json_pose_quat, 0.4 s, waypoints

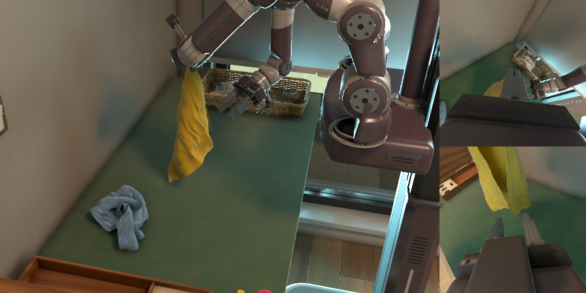R 434 -112 964, 60 64 -48, 73 -68 0, 44. L 518 2 1177, 32 -84 -44, -84 -47 28, 2. Base. Camera 127 1312 1744, 19 -83 -53, -97 -24 2
{"right": {"position": [0.434, -0.112, 0.964], "rotation": [0.205, -0.788, -0.343, -0.468], "gripper": 0.044}, "left": {"position": [0.518, 0.002, 1.177], "rotation": [0.366, 0.766, -0.362, 0.385], "gripper": 0.002}, "base": [0.000, 0.000, 0.000]}

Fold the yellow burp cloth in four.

{"right": {"position": [0.440, -0.105, 0.961], "rotation": [0.154, -0.821, -0.262, -0.483]}, "left": {"position": [0.528, 0.006, 1.177], "rotation": [0.344, 0.783, -0.327, 0.402], "gripper": 0.000}}
